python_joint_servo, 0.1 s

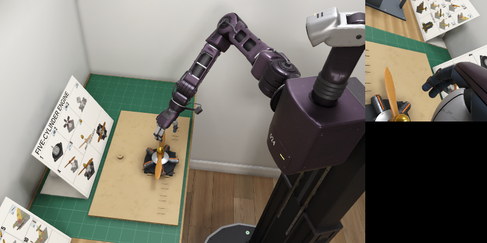R joints 102 89 -148 114 49 -13 25, 354 -337 204, 0 0 -100, 90 44 0, 61, tips 12 3 104, 20 76 105, 5 76 106, -9 33 56, -18 33 50. Torso joints 870. Base. Camera 549 476 1179, -20 -65 -73, -97 24 5
arm.servo_j([1.787, 1.546, -2.576, 1.985, 0.847, -0.229, 0.430])
arm.gripper.move(0.061)
arm.move_thumb(0.012, 0.003, 0.104)
arm.move_index(0.020, 0.076, 0.105)
arm.move_middle(0.005, 0.076, 0.106)
arm.move_ring(-0.009, 0.033, 0.056)
arm.move_little(-0.018, 0.033, 0.050)
torso.move(0.870)
base.move(0.000, 0.000, 0.000)

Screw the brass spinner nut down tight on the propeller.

arm.servo_j([1.783, 1.540, -2.573, 1.985, 0.835, -0.229, 0.448])
arm.move_middle(0.005, 0.076, 0.105)
arm.move_little(-0.018, 0.033, 0.049)
